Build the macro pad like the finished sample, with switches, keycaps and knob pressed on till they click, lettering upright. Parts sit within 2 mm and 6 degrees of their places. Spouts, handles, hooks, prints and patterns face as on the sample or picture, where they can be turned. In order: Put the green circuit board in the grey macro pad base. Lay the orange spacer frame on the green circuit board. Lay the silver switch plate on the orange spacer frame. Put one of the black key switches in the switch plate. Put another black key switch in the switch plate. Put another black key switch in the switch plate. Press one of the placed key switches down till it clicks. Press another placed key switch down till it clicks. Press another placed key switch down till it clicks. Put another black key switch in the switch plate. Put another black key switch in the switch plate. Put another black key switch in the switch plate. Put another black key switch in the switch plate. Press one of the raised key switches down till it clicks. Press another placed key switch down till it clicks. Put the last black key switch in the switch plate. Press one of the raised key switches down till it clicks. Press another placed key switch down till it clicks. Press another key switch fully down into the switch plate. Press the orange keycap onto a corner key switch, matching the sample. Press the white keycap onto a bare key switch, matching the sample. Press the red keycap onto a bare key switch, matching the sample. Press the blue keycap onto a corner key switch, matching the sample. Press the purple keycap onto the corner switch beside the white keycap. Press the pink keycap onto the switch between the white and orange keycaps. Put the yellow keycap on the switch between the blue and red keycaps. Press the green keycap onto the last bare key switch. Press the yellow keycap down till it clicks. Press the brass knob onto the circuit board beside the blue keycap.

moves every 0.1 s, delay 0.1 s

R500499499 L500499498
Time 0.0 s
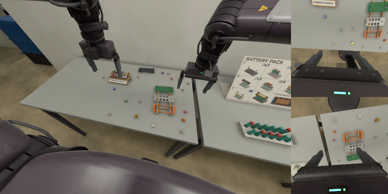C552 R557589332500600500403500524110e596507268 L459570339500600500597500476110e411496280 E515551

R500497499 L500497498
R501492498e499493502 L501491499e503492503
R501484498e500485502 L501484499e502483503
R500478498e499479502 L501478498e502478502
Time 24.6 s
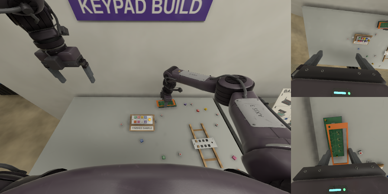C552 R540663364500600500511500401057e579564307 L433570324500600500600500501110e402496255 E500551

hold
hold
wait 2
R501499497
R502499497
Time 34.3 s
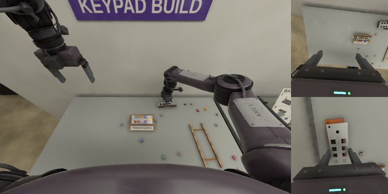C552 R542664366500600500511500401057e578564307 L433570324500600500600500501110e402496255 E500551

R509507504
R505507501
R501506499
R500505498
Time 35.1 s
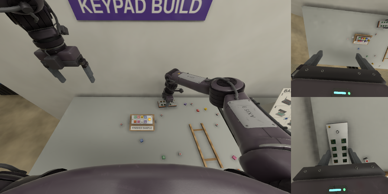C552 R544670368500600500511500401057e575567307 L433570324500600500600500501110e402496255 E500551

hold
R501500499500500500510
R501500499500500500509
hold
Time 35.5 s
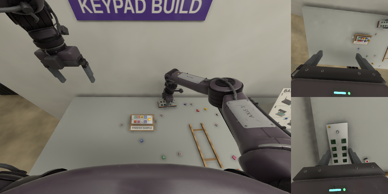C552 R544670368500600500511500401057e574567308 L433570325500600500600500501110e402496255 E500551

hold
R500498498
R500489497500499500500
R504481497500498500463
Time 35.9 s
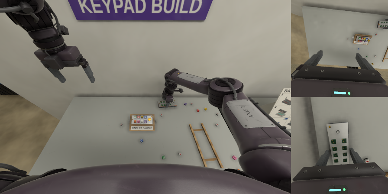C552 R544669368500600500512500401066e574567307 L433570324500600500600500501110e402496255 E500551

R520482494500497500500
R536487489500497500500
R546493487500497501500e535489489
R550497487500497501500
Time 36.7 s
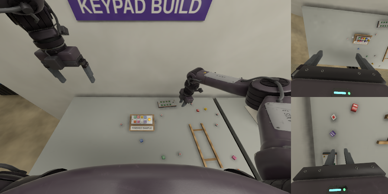C552 R577663360500600500521500402029e599559299 L433570324500600500600500501110e401496255 E500551

R549499487500496500500
R549499487500496500500
R549499487500497500500
R549499487500497500500e512497487
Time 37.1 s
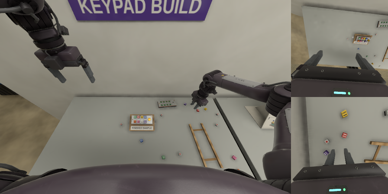C552 R599663355499600500527500404029e610558291 L433570324500600500600500501110e401496255 E500551

R549499487500496499500e509497490
R549499487500496499500e507499491
R548499487500497500500e505501493
R548500486501497500500e505501495
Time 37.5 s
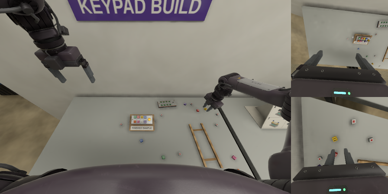C552 R621663350500600499532500405029e615557285 L433570325500600500600500501110e401496255 E500551

R547503487501497500500e501503498
R544507488500497499500e496510504
R530514491500497499500
R515520495500498500500
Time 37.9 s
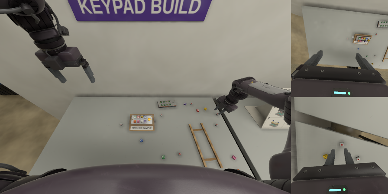C552 R642666345500600500536500407029e617558283 L433570325500600500600500501110e401496255 E500551

R505520497500499500500
R499515499
R498507499
hold
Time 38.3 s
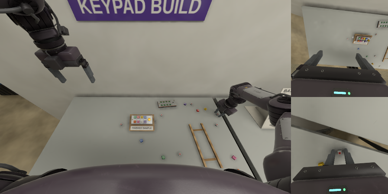C552 R644674344499600500538500408029e613565286 L433570325500600500600500501110e401496255 E500551

hold
hold
hold
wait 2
R497498498
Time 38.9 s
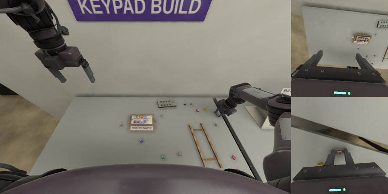C552 R644674345500600500538500407029e613566286 L433570325500600500600500501110e401496255 E500551

hold
hold
hold
hold
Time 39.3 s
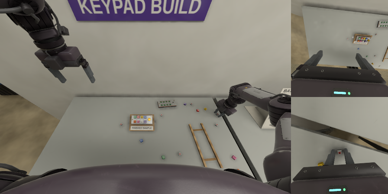C552 R644674345500600500538500407029e613565286 L433570325500600500600500501110e401496255 E500551

R498499499500500500471
hold
hold
hold
hold
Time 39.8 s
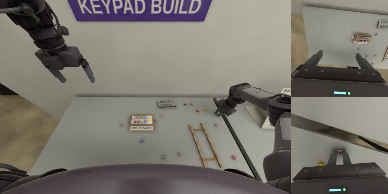C552 R644674345500600500538500407016e613565286 L433570325500600500600500501110e401496255 E500551

hold
R498494499
R497485499500501500500
R490477501500502500500
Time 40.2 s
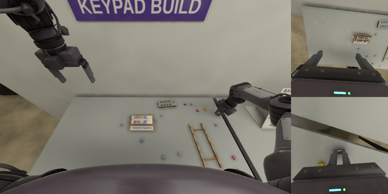C552 R643673345500600500538500407015e613565285 L433570325500600500600500501110e401496255 E500551

R478473505500503500500
R465476509500503500500
R456485512500503500500
R451493514500504500500
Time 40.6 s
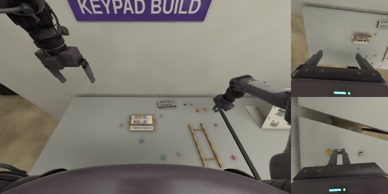C552 R632663348500600501534501406015e617558283 L433570325500600500600500501110e401496255 E500551

R450497514499504500500
R450499514500503500500e484499518
R450500514500503500500e481499519
R451499514500504500500e479503521
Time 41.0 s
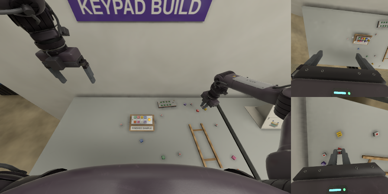C552 R610663355500600500528500404015e613558287 L433571325500600500600500501110e401496255 E500551

R451498514500504500500
R450498515500503500500
R451500514500503500500
R452499514500503500500
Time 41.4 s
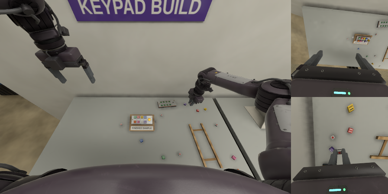C552 R589662362500600500523500403015e604558295 L433570325500600500600500501110e401496255 E500551

R451499514501504500500
R452500514501504500500
R453500514500503500500
R456501513500503500500
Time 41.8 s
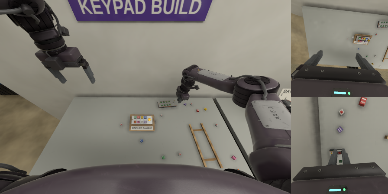C552 R567663368500600500517500402015e591561303 L433570324500600500600500501110e401496255 E500551

R463504510500504500500
R475508506500503500500
R487510502501502500500
R496510499
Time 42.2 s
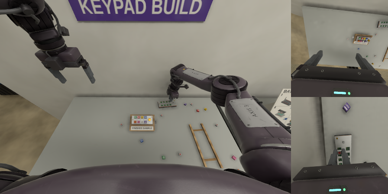C552 R553665373500600500513500401015e575565307 L433571324500600500600500501110e402496255 E500551

hold
hold
R501499498
hold
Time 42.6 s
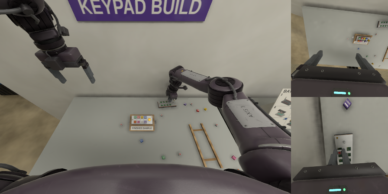C552 R552667373500600500512500401015e573567308 L433570324500600500600500501110e401496255 E500551

R500500498
R500502498
R501504498
R501504497
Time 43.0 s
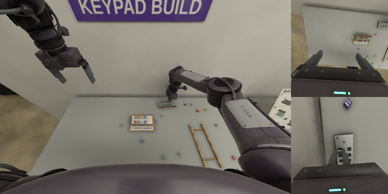C552 R552668373500600500512500401015e573567308 L433570324500600500600500501110e402496255 E500551

R501505497
R501508498
R500508499
R500507499
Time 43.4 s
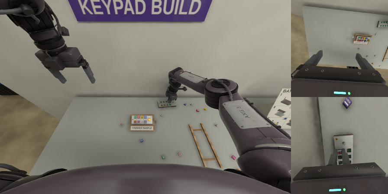C552 R553670373500600500512500401015e571569308 L433570325500600500600500501110e402496256 E500551

hold
hold
hold
R500503499
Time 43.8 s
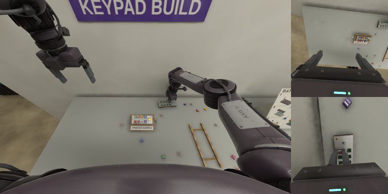C552 R553670374500600500512500401015e570569309 L433571325500600500600500501110e402496257 E500551

R500500499500500500510
R500499499500500500507
hold
hold
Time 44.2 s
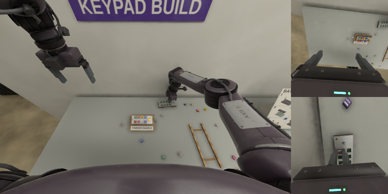C552 R553670373501600499512499401015e571569308 L433570325500600499600500501110e402496255 E500551

hold
hold
R500497498
R500489498500497501500
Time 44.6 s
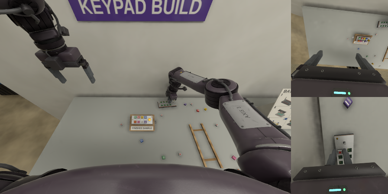C552 R552670373500600500512500401022e571569308 L433570324500600500600500501110e402496255 E500551

R504481497500493500507
R522481495500490500500
R539487493500487500500
R550494493500485500500e526489493
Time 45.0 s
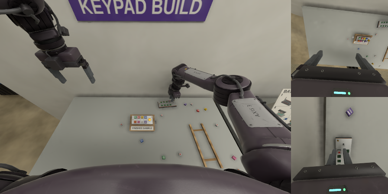C552 R559663372500600500524500403022e578564307 L434570324500600500600500501110e402496255 E500551

R553498493500485501500
R553499493500486501500
R551500493500486500500
R550502493500485499500
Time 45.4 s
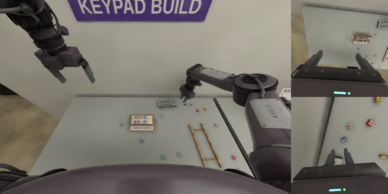C552 R581662370499600500545500411029e590560303 L433570324500600500600500501110e401496255 E500551

R547506494500486500500
R533516495500489500500
R518523497501492500500
R506522497500495500500
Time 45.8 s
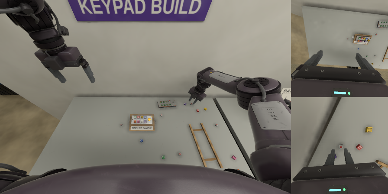C552 R598668369499600500561500421029e593562301 L433570324500600500600500501110e401496255 E500551

R501515498
R499507498
hold
hold
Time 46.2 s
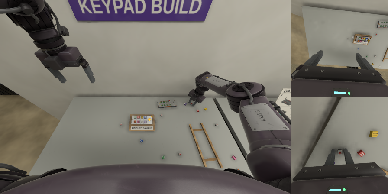C552 R600674369500600499564500423029e590568302 L433570324500600500600500501110e402496255 E500551

hold
hold
hold
R499500497
R500500496
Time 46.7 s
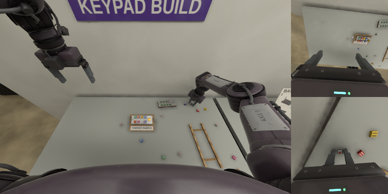C552 R600674369500600500564500423029e590568302 L433570324500600500600500501110e401496255 E500551

hold
hold
hold
hold
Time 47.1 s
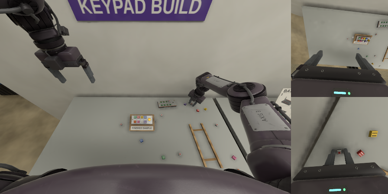C552 R600674368500600500564500423029e590568302 L433570324500600500600500501110e401496255 E500551

R499499498501500500471
hold
hold
hold
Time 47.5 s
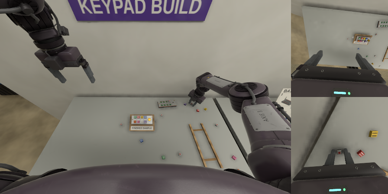C552 R600674368500600500564501423029e591567301 L433570324500600500600500501110e401496255 E500551

hold
hold
hold
hold
R499493497500502499500
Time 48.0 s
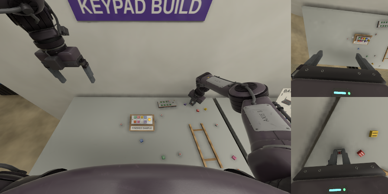C552 R600674368500600500564501423015e591567301 L433570324500600500600500501110e401496255 E500551

R498485497500504499500
R491477497500507500500
R479472496499510501500
R466475495499512500500
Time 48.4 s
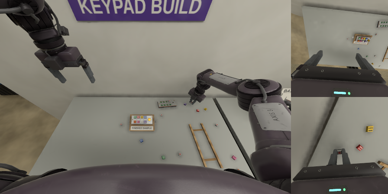C552 R597667368500600500557500418015e595563300 L433570324500600500600500501110e401496255 E500551

R456485495500512500500
R451493495500512500500
R450497495500512500500
R451500495500512500500
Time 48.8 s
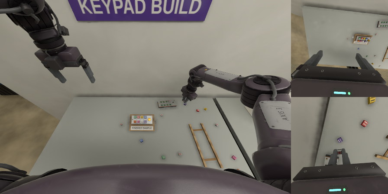C552 R577661367500600500541500409015e596559301 L433570324500600500600500501110e402496255 E500551

R452501495500512500500
R457504495500512500500
R465507496500512501500
R477510497500511501500
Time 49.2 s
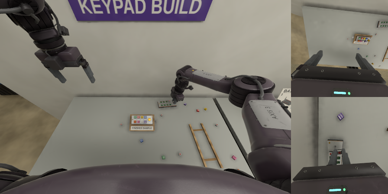C552 R558663365500600500523500403015e589562304 L433570324500600500600500501110e402496255 E500551

R491512498500509500500
R499510499500505500500
R501504499500502500500
R501500498
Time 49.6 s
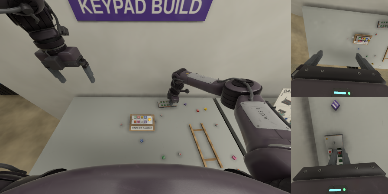C552 R553667365500600500512500401015e585566305 L433570324500600500600500501110e402496255 E500551

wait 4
R501499499
hold
R501499499
hold
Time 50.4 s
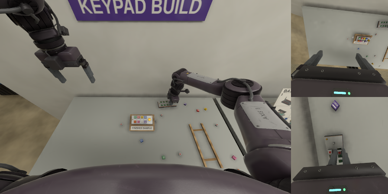C552 R554667365500600500512500401015e584566305 L433570324500600500600500501110e402496255 E500551

hold
R501501498
R501503498
R501504498
R500504499
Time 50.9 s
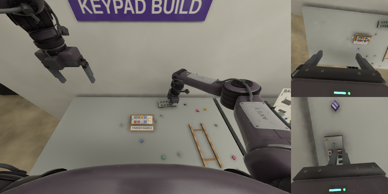C552 R554668365500600500512500401015e584567305 L433570324500600500600500501110e402496255 E500551

R500507499
R500509498
R501509498
hold
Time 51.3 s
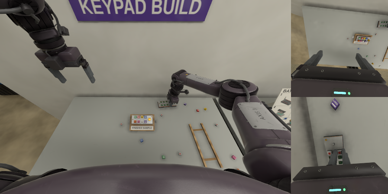C552 R554670366500600500512500401015e583568306 L433570325500600500600500501110e402496256 E500551

hold
R501504499
R501500499500500500510
R501499499500500500507
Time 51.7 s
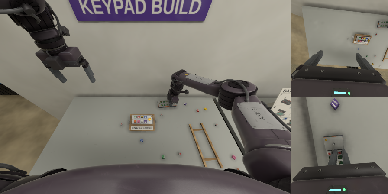C552 R554670365500600500512500401015e583568306 L433570325500600500600500501110e402496256 E500551

hold
hold
R501497498
R501489498501498500500
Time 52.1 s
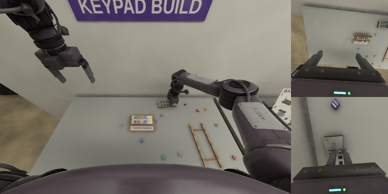C552 R554670365500600500512500401022e583567305 L433570324500600500600500501110e402496255 E500551

R503481497501496500507
R516483489500495500500
R532488481500494500500
R541493477500493501500
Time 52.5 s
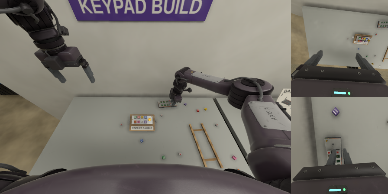C552 R559663362501600500518500402022e590564303 L433570324500600500600500501110e402496255 E500551

R544497475500493501500e534490481
R545499474499493500500e531492478
R544499474499493500500e529495477
R544499475500493500500e528495474
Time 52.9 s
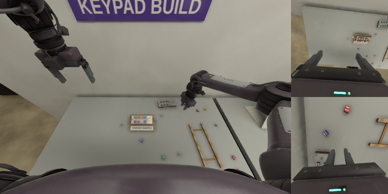C552 R578662352500600500529500404029e606560294 L433570324500600500600500501110e401496255 E500551

R544499475500493500500e525495474
R544500474500493500500e522494475
R543500475500492500500e520497473
R544499475500492500500e518497473
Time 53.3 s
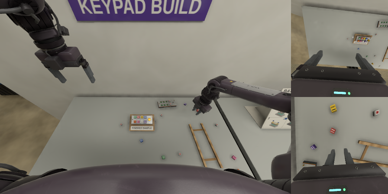C552 R598662341500600500539500408029e619557281 L433570325500600500600500501110e401496255 E500551

R544499475500493500500
R543499475500493500500
R543501475500493499500
R542503476500493499500
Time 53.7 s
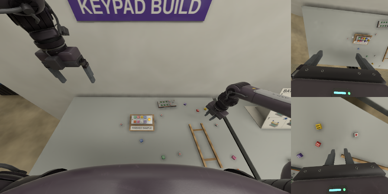C552 R618662331499600500550500413029e627556268 L433570325500600500600500501110e401496255 E500551

R539508477500494500500
R527516484500495500500
R513522492500496500500
R503520498
